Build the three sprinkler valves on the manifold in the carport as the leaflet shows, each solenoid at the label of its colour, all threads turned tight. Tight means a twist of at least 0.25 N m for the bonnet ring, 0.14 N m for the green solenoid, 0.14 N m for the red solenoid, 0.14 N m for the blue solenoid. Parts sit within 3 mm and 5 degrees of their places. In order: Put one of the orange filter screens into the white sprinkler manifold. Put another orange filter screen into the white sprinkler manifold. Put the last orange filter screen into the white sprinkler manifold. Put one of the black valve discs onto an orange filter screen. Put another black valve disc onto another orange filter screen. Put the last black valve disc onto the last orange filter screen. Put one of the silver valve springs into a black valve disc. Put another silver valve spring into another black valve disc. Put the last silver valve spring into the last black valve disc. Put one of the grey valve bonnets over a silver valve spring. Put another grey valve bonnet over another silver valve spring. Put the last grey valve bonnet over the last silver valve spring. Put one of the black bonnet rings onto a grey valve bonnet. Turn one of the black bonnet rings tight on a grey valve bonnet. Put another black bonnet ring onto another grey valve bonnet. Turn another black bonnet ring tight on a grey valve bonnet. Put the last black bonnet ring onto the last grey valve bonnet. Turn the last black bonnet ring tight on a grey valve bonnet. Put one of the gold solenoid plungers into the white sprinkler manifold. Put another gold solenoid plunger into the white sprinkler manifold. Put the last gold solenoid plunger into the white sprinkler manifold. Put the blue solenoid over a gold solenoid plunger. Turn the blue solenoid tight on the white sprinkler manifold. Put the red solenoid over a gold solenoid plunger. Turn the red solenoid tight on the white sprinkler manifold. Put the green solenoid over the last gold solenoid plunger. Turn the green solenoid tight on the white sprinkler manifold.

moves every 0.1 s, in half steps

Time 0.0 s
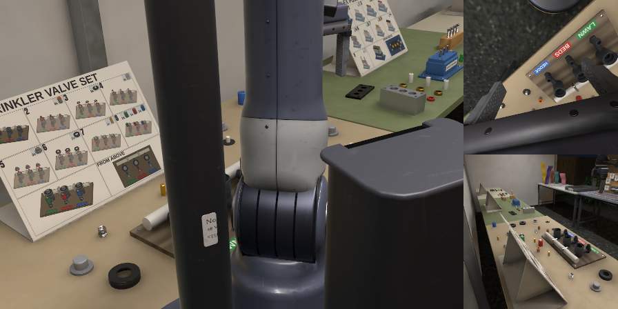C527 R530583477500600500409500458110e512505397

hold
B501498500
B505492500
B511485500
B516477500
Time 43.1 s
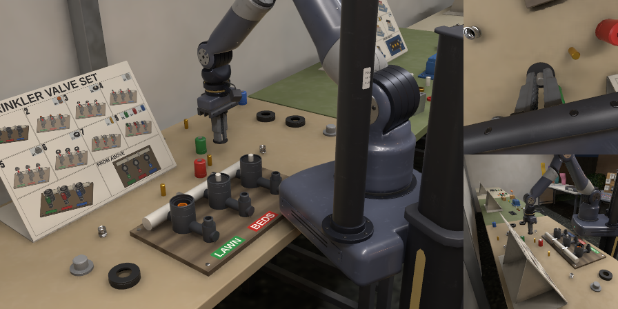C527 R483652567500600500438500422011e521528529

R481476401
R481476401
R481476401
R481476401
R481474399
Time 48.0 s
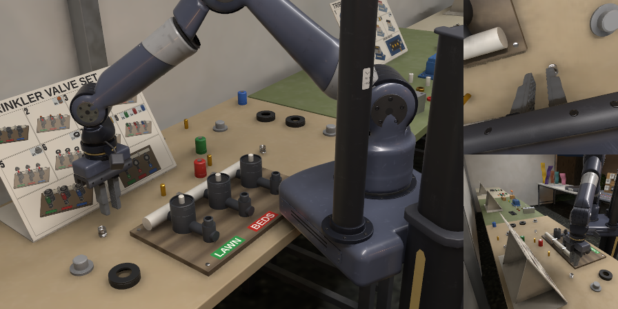C527 R427652482501600500438501421023e493540485

R474532501
R492516501
R500504500
hold
hold
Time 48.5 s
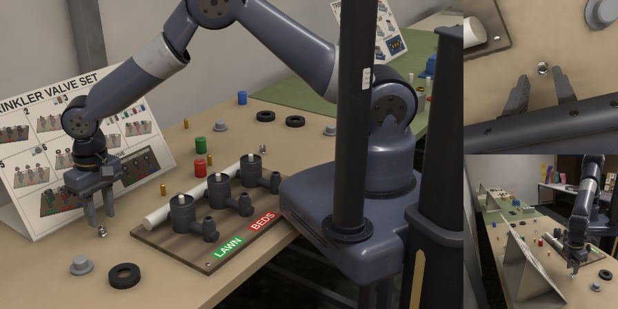C527 R424657482500600500438500422035e489544485

R500514498
R498530496
R498532498
R500524500
R502512500
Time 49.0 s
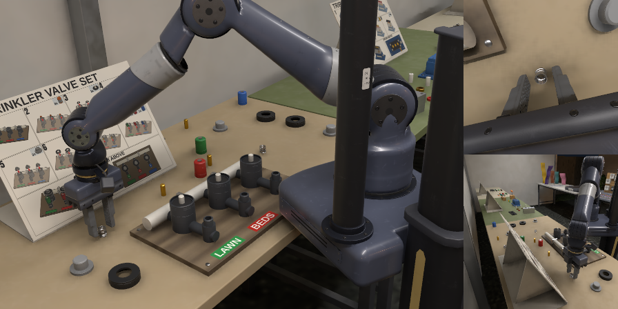C527 R423663482500600500438500422035e487548484

hold
R502498500
R502498500500500500479
hold
hold
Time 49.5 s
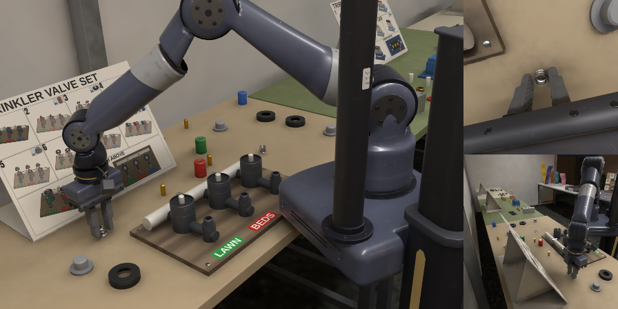C527 R423663482500600500438500422020e487549484

hold
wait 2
R502496500
R504476500
R510454499
R534436500
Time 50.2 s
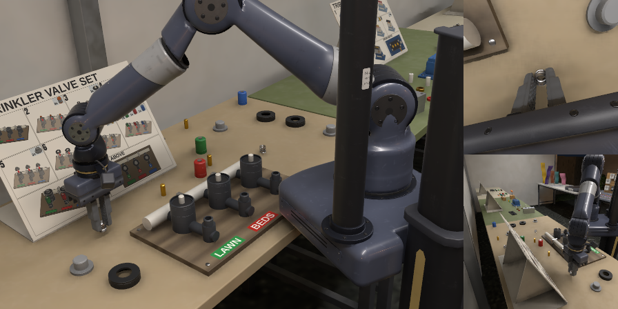C527 R424659482500600500438500422017e489545484

R563426499
R583428499
R595438501
R599448501
R601452499
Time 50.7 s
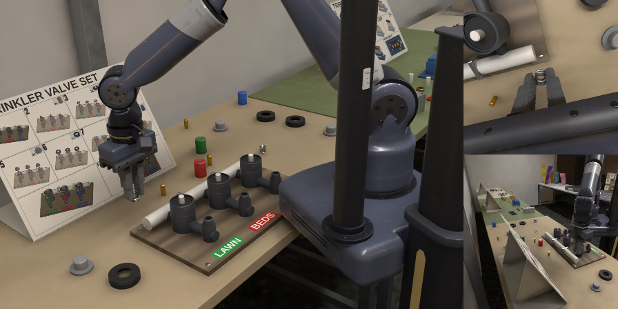C527 R445641482499600500438500422017e508525485

R603464499
R599478501
R570498502
R540512500
R516512500
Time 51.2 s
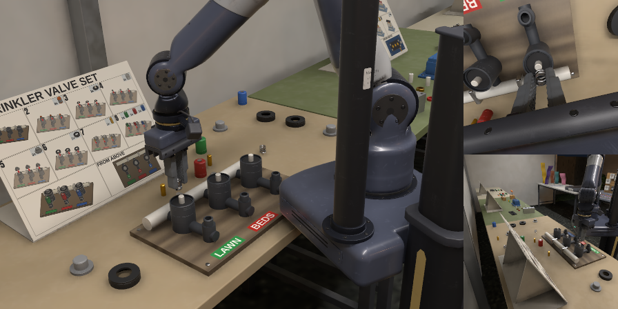C527 R466637483500600500438500422017e522515485

hold
hold
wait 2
R504506502
R504514502
R502514500
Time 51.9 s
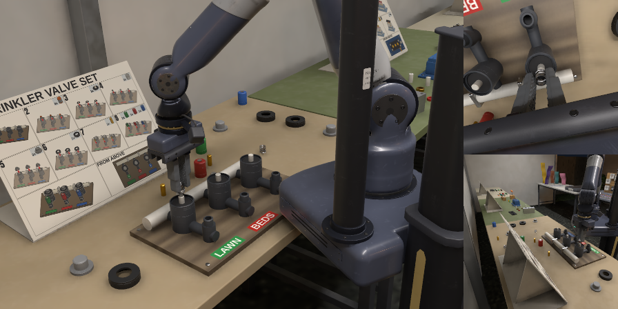C527 R467639483500600500438500422017e521516485

R502512500
R502510500
R502508502
hold
R502500500
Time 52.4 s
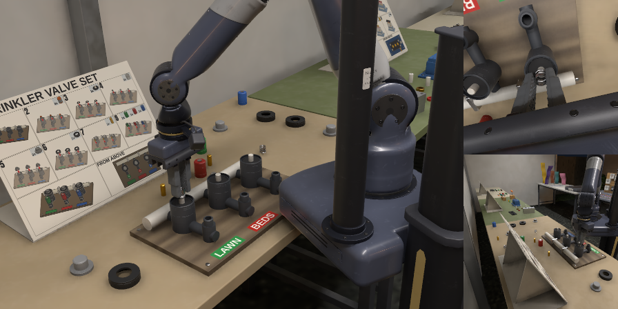C527 R467642483500600500438500422017e519517485

hold
hold
R502506500
R502514500
R502514500
R502510502500500500510
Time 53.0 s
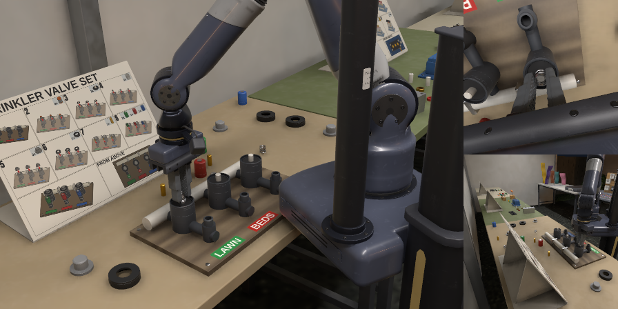C527 R467644483500600500438500422017e518518485

R500504502500500500508
hold
hold
R502496500
R502478500
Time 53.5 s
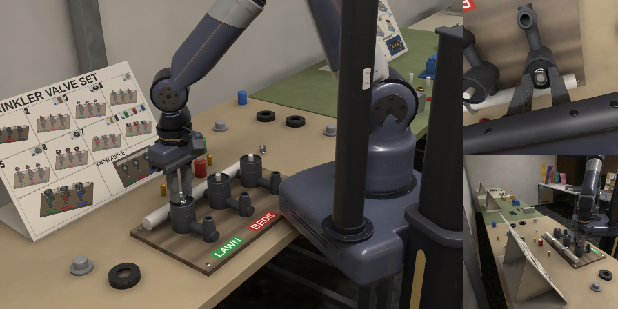C527 R467644483500600500438500422025e517518485

R503462508
R504464539
R504478575500500500509
R503496597
R505508603
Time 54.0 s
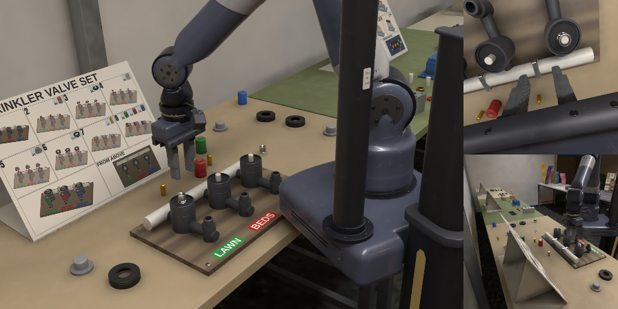C527 R467639500500600500438500422034e522516491

R502514605
R502514605
R502514607
R500512607
R500512607
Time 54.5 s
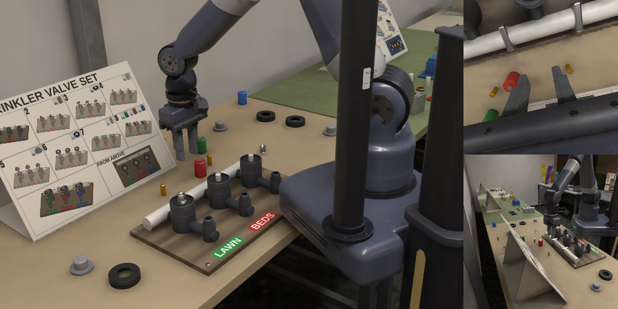C527 R466642528500600499438500422034e518520505

R500512607502500500491
R498514604
R496514604
R494512604
R494512604
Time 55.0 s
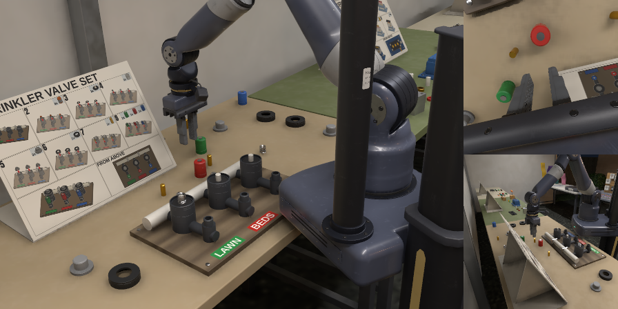C527 R464646557500600500438500421025e514528521

R490512604
R486512603
R483512601
R477512598
R463512593
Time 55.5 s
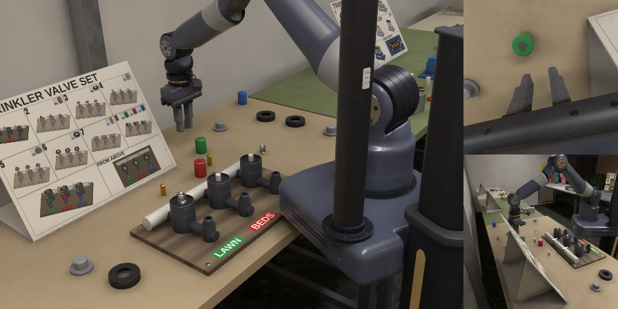C527 R457650585500600499438500421025e510542536

R450512583
R436514551
R429516520502500500509
R448520500
R478522498
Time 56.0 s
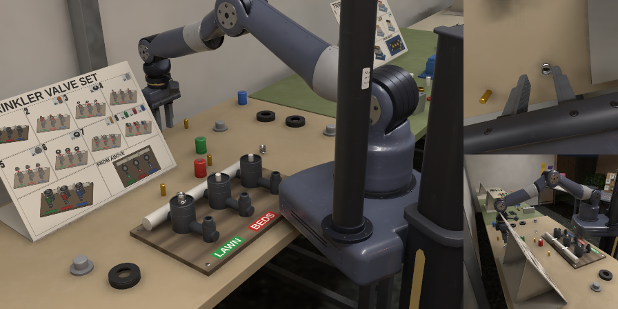C527 R442656594501600500438500421034e501563543

R494514497
hold
hold
hold
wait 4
R504496498
